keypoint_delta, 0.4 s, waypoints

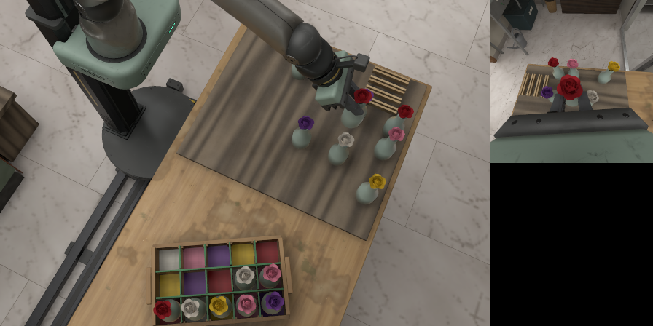R 245 879 446, 64 75 -18, -27 0 -96, 21. Base. Camera 1946, 0 94 33, 100 0 0

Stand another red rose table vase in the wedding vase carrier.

R442430479490501457495501498 B500500500
